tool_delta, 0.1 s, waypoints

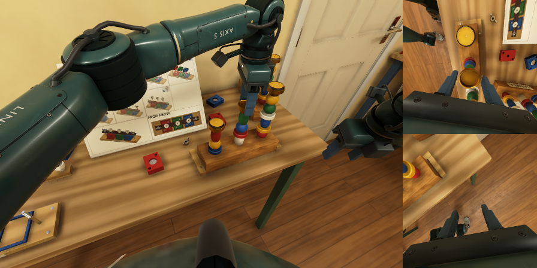R 343 360 296, 2 97 25, 100 -1 -5, 53. L 120 295 418, 2 100 0, -4 0 100, 54. Base. Camera 502, 0 70 72, 100 0 0

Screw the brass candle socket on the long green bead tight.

R501499499 L500500500500500501486 B500500500
